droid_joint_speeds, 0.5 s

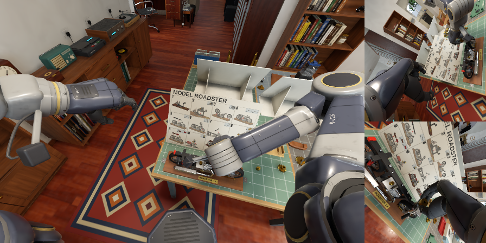R joints 33 89 -115 134 49 -103 102, 311 -183 190, -13 -40 -91, 99 -9 -10, 16, tips 14 32 124, 24 62 125, 6 63 125, -10 43 56, -22 42 51. L joints 76 93 -58 129 106 -61 -12, 364 141 411, 36 -8 -93, -38 90 -23, 38, tips 15 -11 124, 15 -83 125, 6 -44 74, -10 -40 66, -22 -39 59. Torso joints 697. Base. Head -5 52. Camera 96 4 705, 61 -6 -79, -9 -100 1

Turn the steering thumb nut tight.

[0.13, 0.15, 0.00, 0.03, 0.05, 0.30, -0.31, 0.78, -0.004, -0.034, 0.010, 0.002, 0.019, 0.005, 0.000, 0.022, 0.006, 0.000, 0.000, 0.000, 0.000, 0.000, 0.000, 0.00, 0.01, 0.01, 0.00, 0.00, 0.00, 0.01, 0.60, 0.000, 0.000, 0.000, 0.000, 0.000, 0.000, 0.000, 0.000, 0.000, 0.000, 0.000, 0.000, 0.000, 0.000, 0.000, -0.002, 0.000, 0.000, 0.000, 0.00, 0.00]
